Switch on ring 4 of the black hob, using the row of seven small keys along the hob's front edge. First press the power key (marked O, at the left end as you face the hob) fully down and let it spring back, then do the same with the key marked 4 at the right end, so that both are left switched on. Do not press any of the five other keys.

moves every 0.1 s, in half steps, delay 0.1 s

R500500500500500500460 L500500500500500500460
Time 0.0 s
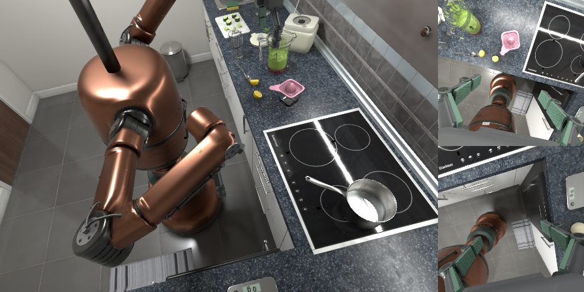C555 R476678344500600500521500402138e417633285 L530632465500600500521500402138e456583511

R512502498499500498460 L499508490499502498460
R530504495500502494460e511506501 L499522471501504496460
R554508493501504489460 L497540444499508492460
R574512489503504484460 L498558421500512487460
R588516486502506480460 L500572403499514484460e507502481
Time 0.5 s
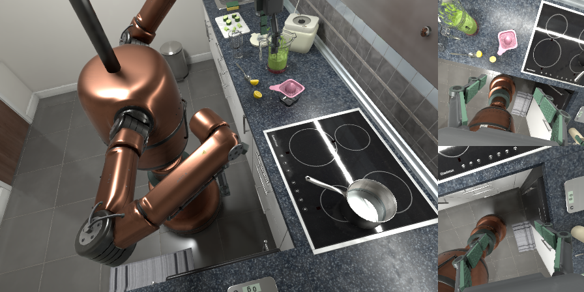C555 R482679344503600500520500402112e418633285 L530636459503600500518500402114e456583510

R594518484501506479460 L502584394498516482460e508504474
R596520486501506477460 L500590391498518480460e512508467
R596522486501506479460 L502596390498518480460e515514462
R596524486503506478460 L505598391498518480460e519518456
R596526486503506478460e520498504 L507602393498518480460e522522451
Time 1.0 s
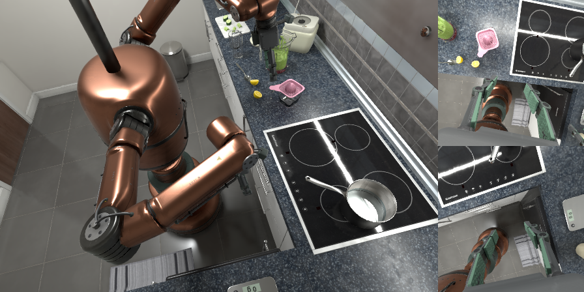C555 R501683341517599501515499401067e422631286 L531654438515599499507498400069e458585504

R594528486503506476460 L510604396498518480460e525526446
R592532487501506477460 L514608401498518480460e524532444
R592534487501506477460 L516610407496518480460e525536441
R593538489501506479465 L520614412496518480463
R591540489503506478500 L522620417498518480500
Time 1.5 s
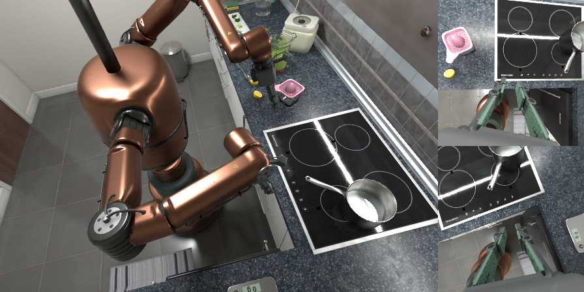C555 R520689338531595502511498401022e427629288 L534675418528596496494497400023e463590493

R589544488503506476500 L525622422498518480500
R585548489503506476500 L528626430497518478500e525556435
R583552490503506476500 L528630438497518478500e523560440
R580556493501504479500 L530634450497518478500e522564445
R575562493501504479500 L529638461498518480500e523572448
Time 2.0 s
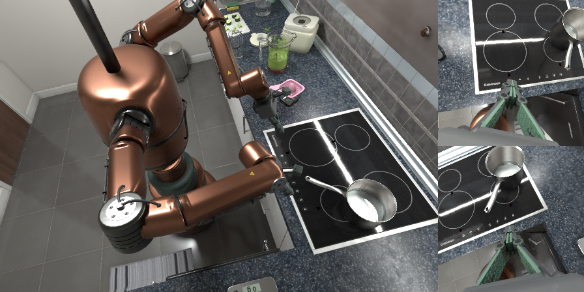C555 R537699335544590501506498400000e433624291 L539700403540591491481498402000e468601480

R572568494503506478500e551466534 L529634472498518480500e523574459
R566572496503506478500e557464540 L523624480498516482500e521574468
R558574496503506478500e562460549 L515608489498512486500e521568481
R547572497501506479500e565464552 L509590495497508490500e518562490
R535566497501504483500e564470555 L504572501e515552495
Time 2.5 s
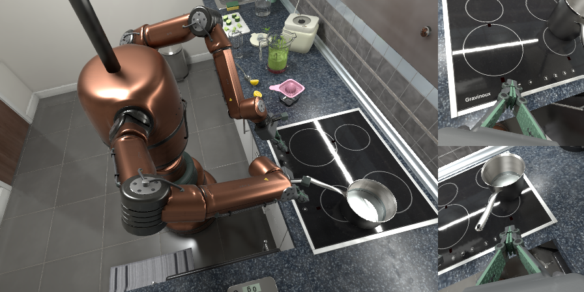C555 R551713334557582501503499400000e444617298 L543726397549586485471500404000e473616471

R523558499501504485500e560472554 L502556499
R515544501e549478547 L501542502499502498500
R507532502502502493500e536490533 L500530500
R503520503501500496500e521496519 L499522503
R503512501
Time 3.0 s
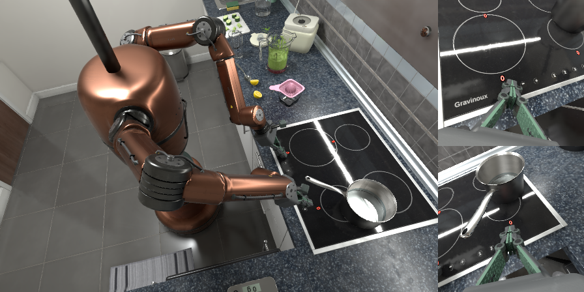C555 R556723334564577500500500400000e456612308 L544735397551585483469500405000e475624470

R503506501 L499504503
L499486503
L499478503
hold
hold
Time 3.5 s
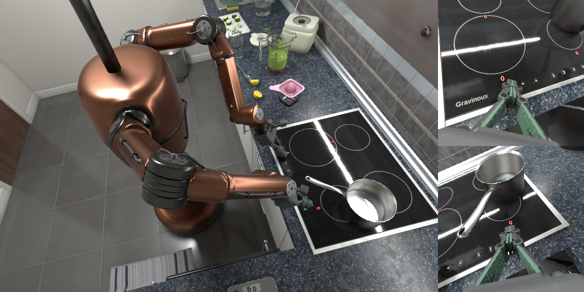C555 R556724334564577500501500400000e457612310 L544734397550585483469500405000e475624471

L500494500
hold
hold
hold
hold
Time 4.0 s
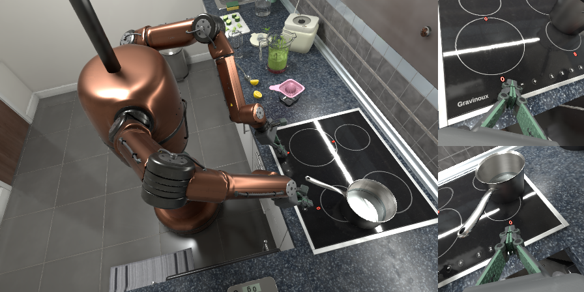C555 R556724334564577500501500400000e457612309 L544733397550585483469500405000e475622471

R498498501
L499498503
hold
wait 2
R500500500 L496496501500500500540
R500514500 L485484505500500500540
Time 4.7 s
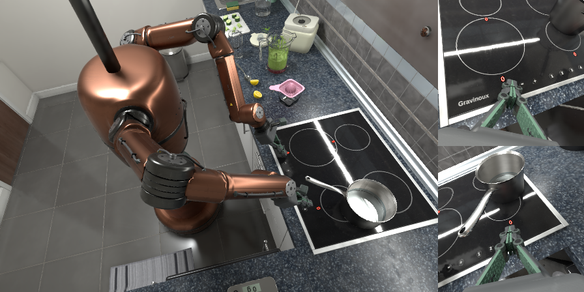C555 R556724334564577500501500400000e457612309 L544732397550585483469500405000e475622471

R500530500 L471466509500500500540
R503544501 L454448515500500500540e485440519
R505546503 L441434519500500500540e479424526
R502546499e527522512 L431428522500500500540e474416529
R500540500e526516515 L428426523500500500540
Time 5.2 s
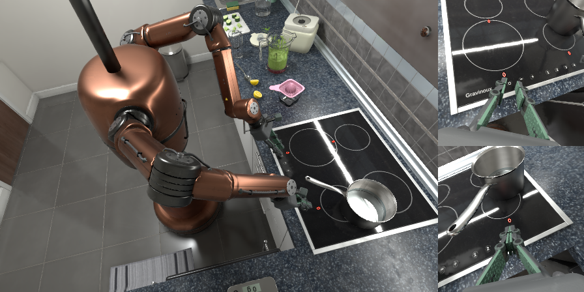C555 R556730334564577500501500400000e460614311 L538726399550585483469500405030e473614474

R498534501e523516514 L431432522500500500540
R499526503e516510510 L440440522501500502540
Re510508505 L453454517501500502540
R498510501 L466466511501500502540
R498494501 L481482506501500502540
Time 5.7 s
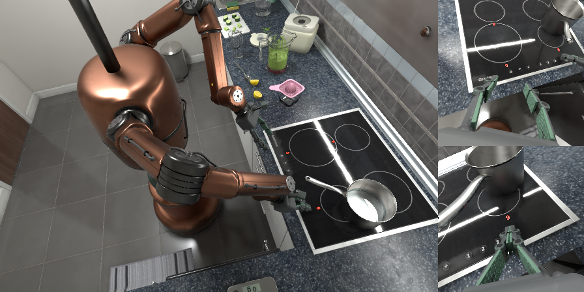C555 R557735334565576500500500400000e464617313 L525712404551584483469500405075e468600480

R498478501501502502500 L490492503501500502540
R498476501 L496496501500500500540
R498478501 L498496501500500500536
R497490499500500500500 L498498501
hold
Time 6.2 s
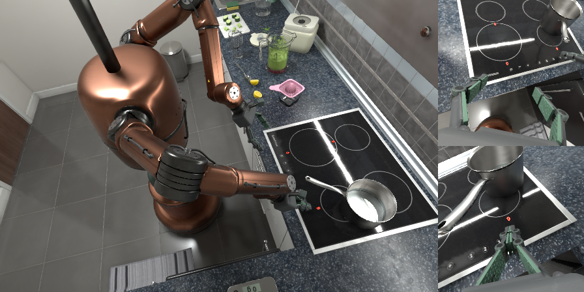C555 R556733334564576500500500400000e463614314 L522710404550585483469500405119e466597482

hold
hold
R484482503500500500540
R469466502500500500540
R450446501500500500540
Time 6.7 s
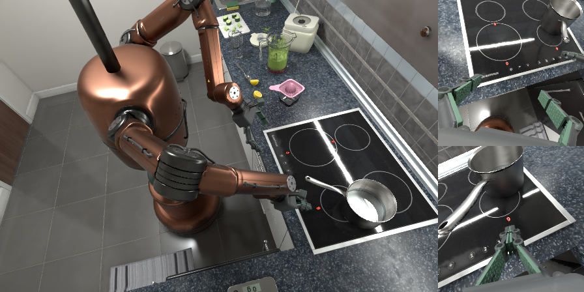C555 R556732334564576500500500400000e463613314 L522710404550585483469500405137e466597481

R439436499500500500540
R441440500500500500540e411494440
R450450501500500500540e413520433
R458462501500500500540e415554425
R463466502500500500540e404606405
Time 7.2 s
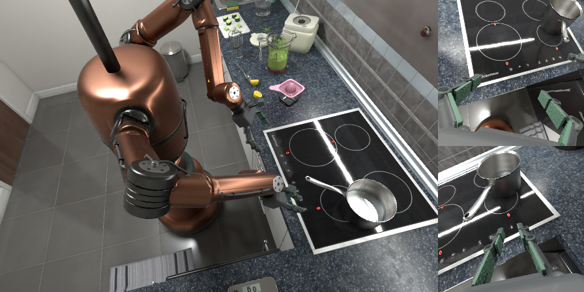C555 R546720333565576500500500400040e447611303 L522710404550585483469500405137e466597482

R460466507501500502540e393664396
R454460508501500502540e396678412
R455460504501500502540e414644442
R460462498500500500540e435594468
R472472497499500498540e457548484
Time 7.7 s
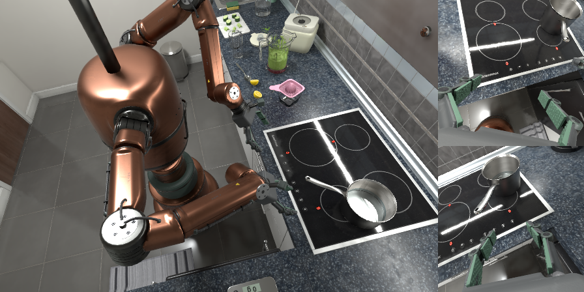C555 R538713334564577500500500400085e427638285 L522710404550585483469500405137e466597482

R484484497499500498540e477522493
R493494498500500500535
hold
L501500502
hold
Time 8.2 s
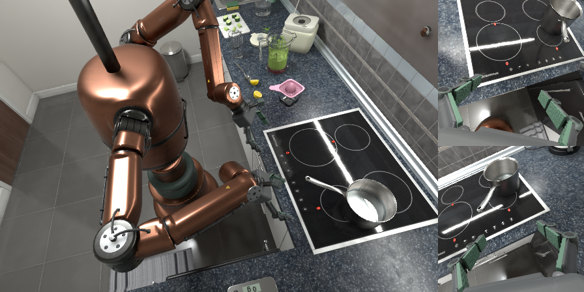C555 R534710334564577501500501400130e422644283 L522710404550585483469500405137e466597481

hold
hold
hold
hold
hold
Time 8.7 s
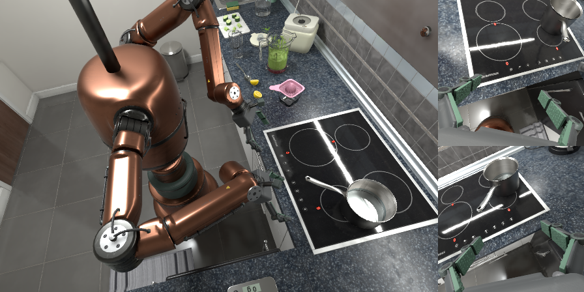C555 R534710334564577501500501400138e422644283 L522710404550585483469500405137e466597481

hold
hold
hold
hold
hold
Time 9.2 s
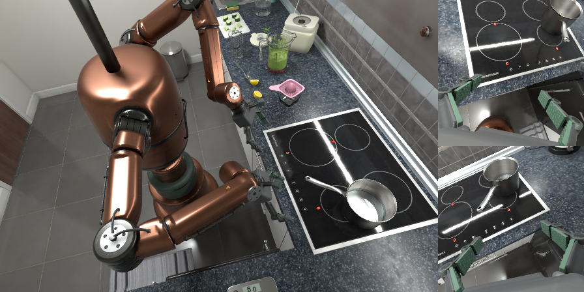C555 R534710334564577501500501400138e422644283 L522710404550585483469500405137e466597482

done
